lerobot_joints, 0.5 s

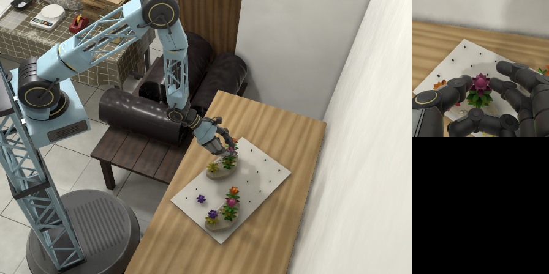R joints 14 53 -5 126 23 -49 94, 671 -305 1032, 58 -54 -61, -68 -74 1, 24, tips 0 -24 179, 30 32 178, 0 23 179, -30 -25 119. Torso joints 757. Base. Camera 29 -1176 2470, 32 53 -79, 88 -47 4
{"j1.pos": 14.4, "j2.pos": 53.3, "j3.pos": -5.1, "j4.pos": 125.8, "j5.pos": 22.9, "j6.pos": -49.4, "j7.pos": 93.6, "grip.pos": 16, "thumb_x.pos": 0.0, "thumb_y.pos": -24.2, "thumb_z.pos": 178.9, "index_x.pos": 30.3, "index_y.pos": 32.5, "index_z.pos": 178.3, "middle_x.pos": 0.0, "middle_y.pos": 23.2, "middle_z.pos": 179.3, "ring_x.pos": -30.3, "ring_y.pos": -25.4, "ring_z.pos": 119.3, "t1.pos": 756.7, "forward.pos": 0.0, "left.pos": 0.0, "turn_left.pos": 0.0}

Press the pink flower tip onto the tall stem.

{"j1.pos": 14.4, "j2.pos": 53.1, "j3.pos": -5.1, "j4.pos": 125.8, "j5.pos": 22.9, "j6.pos": -49.0, "j7.pos": 93.4, "grip.pos": 6, "thumb_x.pos": 0.0, "thumb_y.pos": -11.5, "thumb_z.pos": 173.5, "index_x.pos": 30.3, "index_y.pos": 32.6, "index_z.pos": 178.6, "middle_x.pos": 0.0, "middle_y.pos": 6.5, "middle_z.pos": 173.7, "ring_x.pos": -30.3, "ring_y.pos": -25.3, "ring_z.pos": 119.6, "t1.pos": 756.4, "forward.pos": 0.0, "left.pos": 0.0, "turn_left.pos": 0.0}
